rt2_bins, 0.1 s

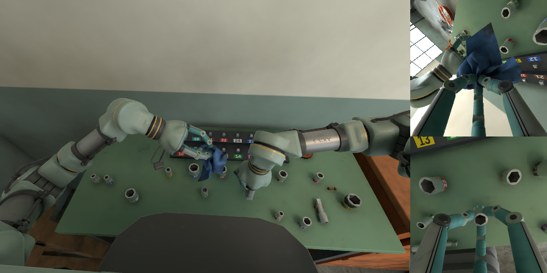R 373 -120 60, 5 3 -100, -63 -77 -5, 20, tips 0 -16 145, 20 6 146, -12 13 144. L 418 18 191, 1 -82 -57, 19 57 -80, 4, tips 0 7 147, 9 -6 148, -10 -6 148. Base. Camera 103 5 645, 63 4 -77, 6 -100 0

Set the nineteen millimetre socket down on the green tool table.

0 127 127 124 126 127 129 245 128 128 128 128 128 128 128 128 128 128 128 128 128 128 128 255 128 128 128 128 128 128 128 128 128 128 128 128
